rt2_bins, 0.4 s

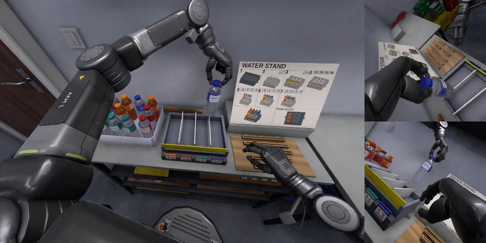R 387 -134 150, 51 48 -71, 52 48 70, 16, tips 15 31 124, 24 62 126, 6 62 126, -10 40 66, -21 39 60. L 558 45 322, -1 0 -100, -2 100 0, 22, tips 14 -30 124, 24 -66 125, 6 -67 125, -10 -43 56, -22 -41 51. Base. Head 19 45. Camera 96 25 586, 63 23 -74, 32 -95 -2

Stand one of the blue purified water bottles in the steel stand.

0 128 128 128 128 128 128 213 128 128 128 128 128 128 128 128 128 128 128 128 128 128 128 140 103 93 128 128 108 236 128 128 128 128 128 128 128 128 128 128 128 128 128 128 128 128 128 128 128 128
